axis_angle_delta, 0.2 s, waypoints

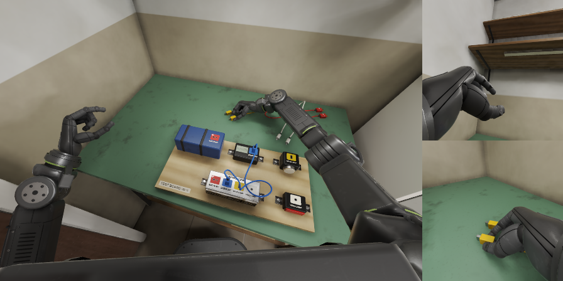R 642 -133 12, -28 65 -71, 92 40 0, 2, tips 13 27 104, 13 48 105, 6 37 55, -8 33 50, -18 33 45. L 432 255 239, 68 -71 -16, -53 -34 -78, 15, tips 13 -20 105, 13 -59 105, 6 -37 62, -8 -34 55, -18 -33 50. Base. Head -3 53. Camera 127 -3 531, 60 -3 -80, -5 -100 0

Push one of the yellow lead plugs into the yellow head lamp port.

right position: -0.3 -0.4 3.8; rotation: -0.53 -0.77 0.36 5.7; gripper: 0.0; thumb: 0.1 1.0 -0.3; index: 0.2 -1.0 -0.4; middle: 0.0 0.0 -0.1; ring: 0.0 0.1 -0.1; little: 0.0 0.0 -0.1
left position: 0.0 0.0 0.0; gripper: 1.4; index: 0.0 0.0 0.0; middle: 0.0 0.1 0.0; ring: 0.0 0.0 0.0; little: 0.0 0.0 0.0
base: 0.0 0.0 0.0
head: 0.2 0.0
